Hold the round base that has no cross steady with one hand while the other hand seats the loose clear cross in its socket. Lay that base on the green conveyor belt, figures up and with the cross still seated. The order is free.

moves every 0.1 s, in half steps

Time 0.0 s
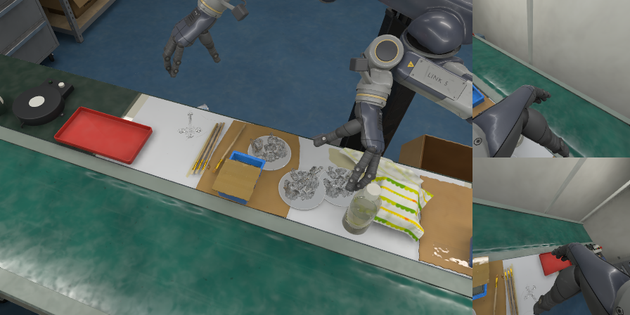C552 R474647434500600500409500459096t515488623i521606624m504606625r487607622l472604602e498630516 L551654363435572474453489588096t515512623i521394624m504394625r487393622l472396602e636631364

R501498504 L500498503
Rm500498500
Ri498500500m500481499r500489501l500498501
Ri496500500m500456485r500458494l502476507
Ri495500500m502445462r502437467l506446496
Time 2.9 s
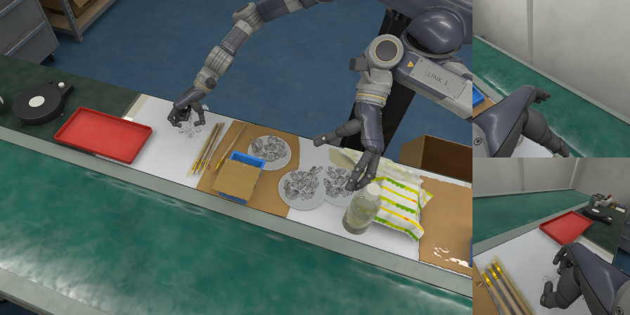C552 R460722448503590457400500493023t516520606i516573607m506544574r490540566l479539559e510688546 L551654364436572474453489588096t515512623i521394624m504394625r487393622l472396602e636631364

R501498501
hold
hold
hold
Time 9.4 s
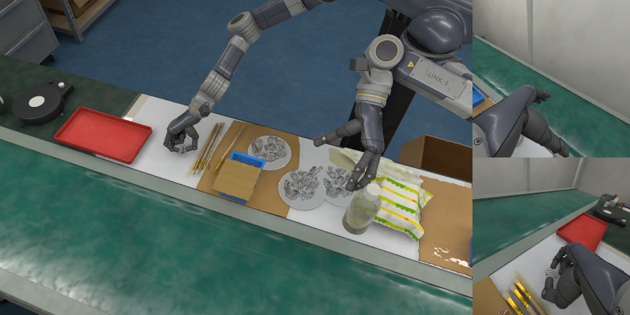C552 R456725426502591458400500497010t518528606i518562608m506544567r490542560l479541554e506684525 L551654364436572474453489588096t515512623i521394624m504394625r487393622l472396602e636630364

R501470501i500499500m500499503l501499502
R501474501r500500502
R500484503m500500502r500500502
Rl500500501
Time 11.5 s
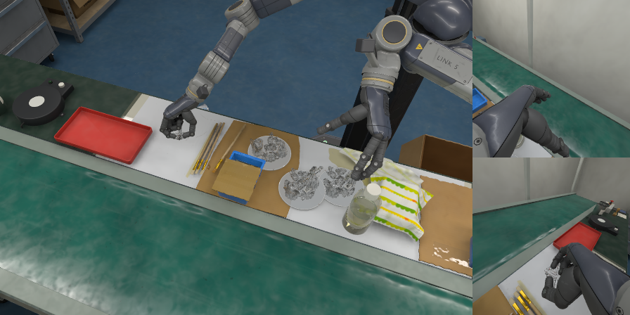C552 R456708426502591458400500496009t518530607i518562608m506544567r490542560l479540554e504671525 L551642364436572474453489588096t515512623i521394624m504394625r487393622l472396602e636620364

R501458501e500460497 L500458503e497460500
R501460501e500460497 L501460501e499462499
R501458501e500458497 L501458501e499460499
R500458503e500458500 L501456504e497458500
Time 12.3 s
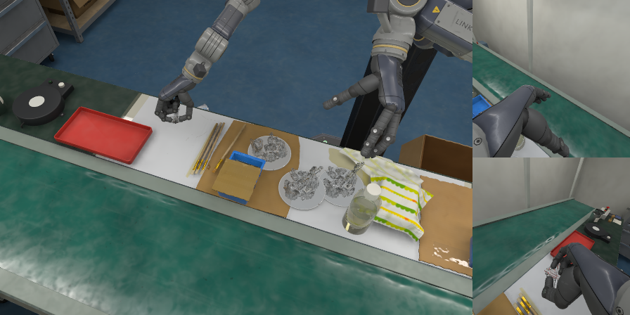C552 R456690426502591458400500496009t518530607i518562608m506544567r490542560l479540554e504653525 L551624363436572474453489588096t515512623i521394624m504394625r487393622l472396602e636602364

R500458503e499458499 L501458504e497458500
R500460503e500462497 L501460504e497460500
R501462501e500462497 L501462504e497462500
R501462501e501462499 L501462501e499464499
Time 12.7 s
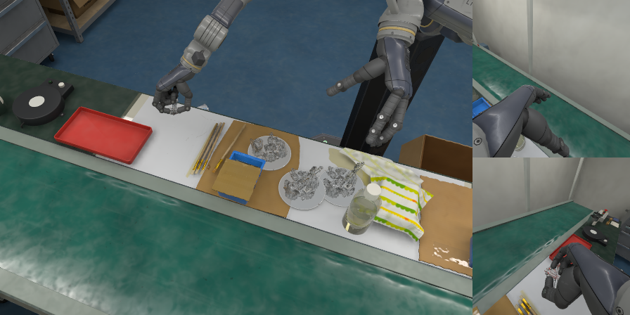C552 R456681426502591458400500496009t518530607i518562608m506544567r490542560l479540554e504644525 L551615364436572474453489588096t515512623i521394624m504394625r487393622l472396602e636593364

R501460501e501460499 L501460501e499462499
R503462503e501460499 L501462504e499460499
R501470504e501462499 L501470504e499462499
R500482503e501476499 L501482504e499478499
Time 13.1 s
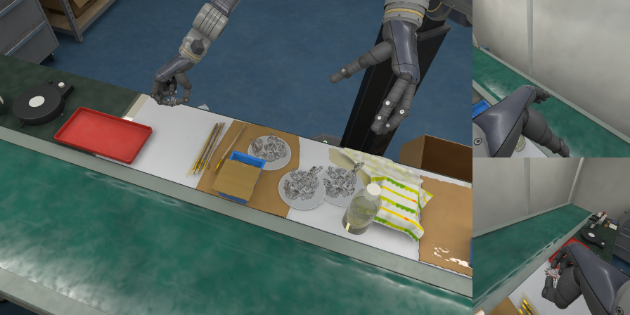C552 R457674426502591458400500496009t518530607i518562608m506544567r490542560l479540554e505636525 L551608364436572474453489588096t515512623i521394624m504394625r487393622l472396602e636585364

hold
hold
L501496501
hold
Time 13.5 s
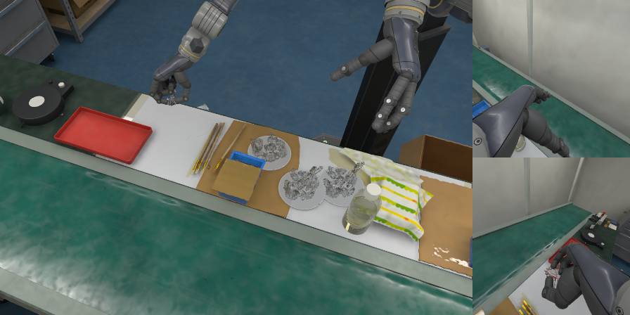C552 R456673426502591458400500496009t518530607i518562608m506544567r490542560l479540554e505635525 L551607364436572474453489588096t515512623i521394624m504394625r487393622l472396602e636584364

hold
R524496498499498501500 L489514509t500495501i500505501m500506500r500506500l500504502
R548494494497496500500 L473534516t500489501i500512501m500512500r500512500l500509505
R569492489491492497500 L459552522t500488501i500513501m500512500r500512500
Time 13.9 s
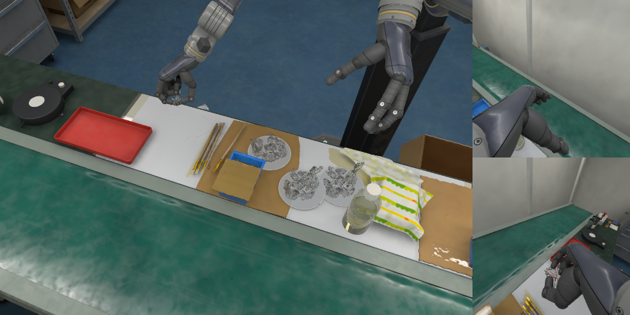C552 R462673425502590457400500495009t518530607i518562608m506544567r490542560l479540554e506636525 L548611365436572474453489588091t515506624i521401626m504400625r488400622l472400605e632585363

R583490489484486496500e515526522 L452564526t500487500i500511500m500512500r500512500l501506503e428510483
R589488491480482492500e519530532 L448574531t500488500i500511500m500512500r500512500l501509503e416514486
R585486499476482488500m500500499r500500499e526536539 L448578536t500488500i500511500m500512500r500512500l500510502e411526489
R576488504470484485500t500503498i501495498l500500499e532540545 L451580542t500488500i500511500m500512500r500512500l500511501
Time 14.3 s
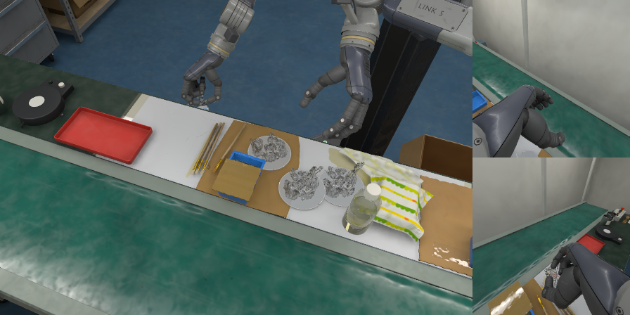C552 R480670422513583445402504483009t518530607i518562608m506544567r490542560l479540554e510644532 L537627371436572474453489588060t515491624i521416626m504416625r488415622l473412609e614589360

R564488509469486484500t500502498m500500498r500500498 L454582542t500489500i500512500m500512500r500512500l500513500e412572499
R553488512469490484500i500496498m500500499 L458582546499504499500t500490500i500507500m500510500r500507500l500512500e425606506
R545490513467492482500i500495498r499500500 L464584549499506499500t500498500i500506500m500505500r500505500l500505500e437608517
R538492515467494482500m500500501 L471582553500508497500t500498500m500503500r500503500l500503500e448594525
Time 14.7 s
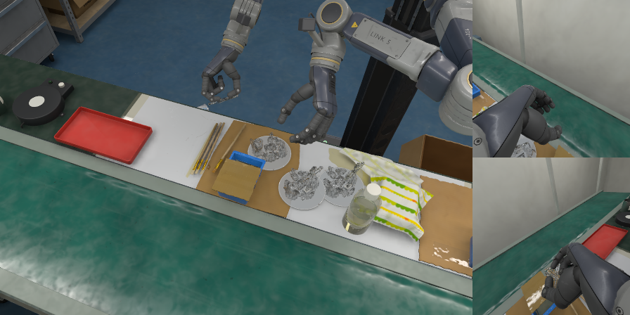C552 R493667423527564428404510473008t518530607i518562608m506544566r490542558l479540553e520653542 L527646381435572475455490589036t515479625i521427626m504428625r488426622l472426609e597608362

R534492516467498482500r500500501 L480580558499512496500m500501500e459584528
R531494519467500482500t499501499 L487580562497514494500t500494499i500504499m500502499e467574529
R527498521467502482500 L495578565497516494500t500498500i500501500m500501500e474570533
R524502521467504482500 L505574569497518494500t500499500m500500501e485570536
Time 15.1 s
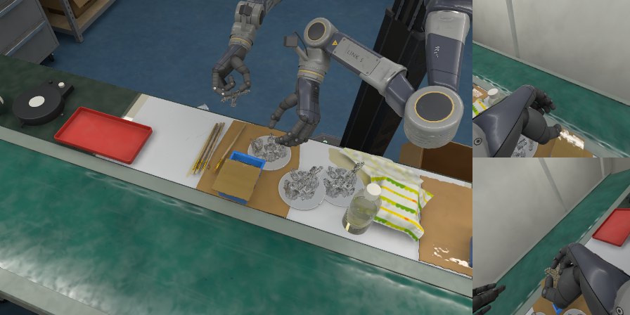C552 R500665426534540415406516470009t518530607i518562608m506544567r490542559l478540553e534661550 L523665394436574481464493593030t515476624i521431625m504430625r488429622l472427609e590625369

R524508521467506482500 L515570573497518494500m500499500e489568537
R522510521467510482500 L524568573497516494500i500499500e495564537
R522514521469510484500 L528568572497516494500e509570542
R523520519469512486500 L531568569497518494500e529578548
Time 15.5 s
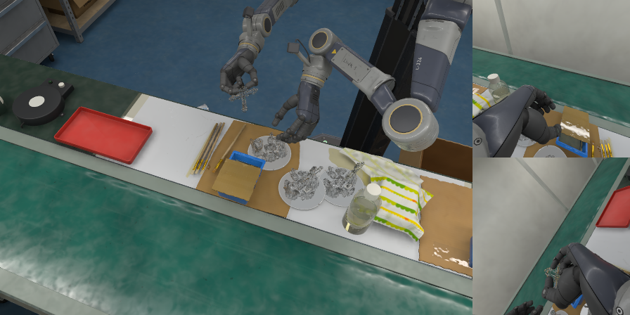C552 R505666430532513406406521471009t518529607i518562608m506544567r490542559l478540553e546665556 L528680410437577487476497597032t515477624i521430626m504429625r488429622l472427609e589641378

R520528519470514485500 L534570566497518494500e540576550
R523532519469516484500 L538574562499514496500e549568550
R523536519470516485500 L539576554499512496500e556558549
R526542517470518485500 L542576543499510496500e560546541
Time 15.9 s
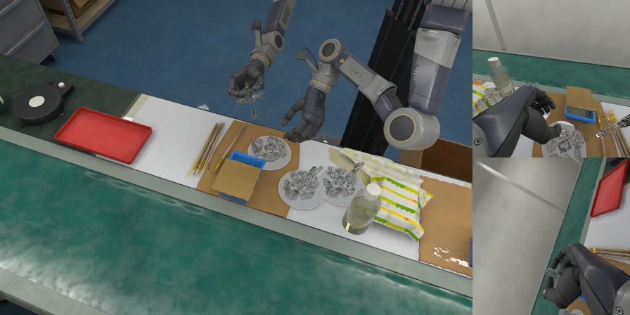C552 R509673434520487403406526478009t518529607i518562608m506544567r490542559l478540553e546662562 L536697424439579493488500599032t515477624i521429626m504429625r488429622l472427609e600656389

R527548512473520485500 L542570532500508497500e557532533
R530556509474520486500 L536556521e546520522
R530560507476518488500 L527540509e531512514
R525552500484512493500 L516522504e517506505
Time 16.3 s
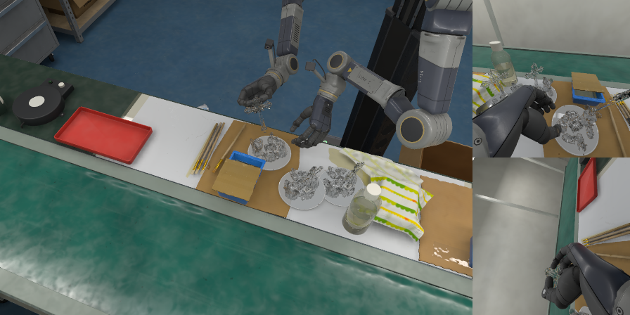C552 R513683437505469405406531485009t518529607i518562608m506544567r490542559l478540553e550666557 L543709429439579495492500600032t515477624i521429626m504429625r488429622l472427609e610662394

R520540494494504497500 L506506500e506502500
R510522496 Le501500499
R504506499
hold
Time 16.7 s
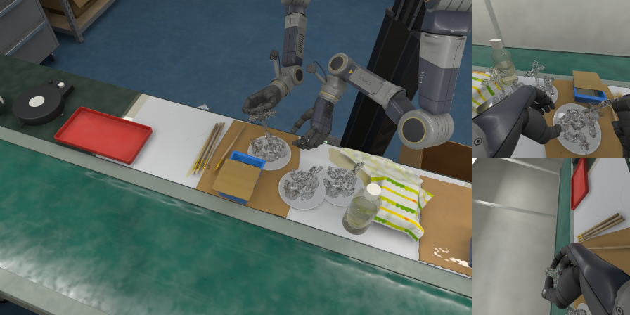C552 R516690436501464407406533487009t518529607i518562608m506544567r490542559l478540553e552668553 L544711429440580495491500600032t515477624i521429626m504429625r488429622l472427609e611662395

L501498501500502500500
hold
hold
hold
hold
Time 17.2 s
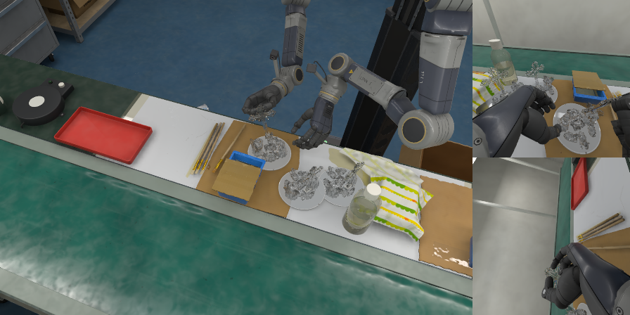C552 R516690436501465406406533487009t518529607i518562608m506544567r490542559l478540553e552668553 L544711429440580495492500600032t515477624i521429626m504429625r488429622l472427609e610662394

L490516499
L479532499
L473540499500498500500
L472540498
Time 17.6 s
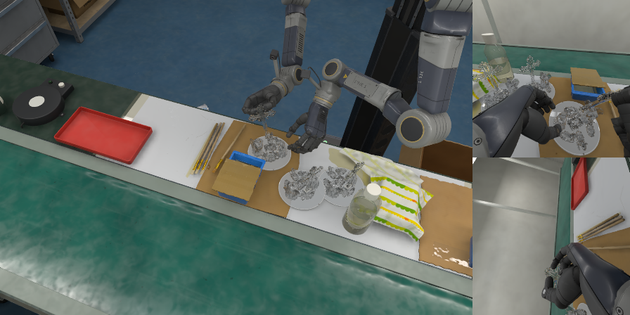C552 R516690436501465406406533487009t518529607i518562608m506544567r490542559l478540553e552668553 L540717429440580495492500600032t515477624i521429626m504429625r488429622l472427609e610663397

L474534498
L480526498
L492516500
L499504501
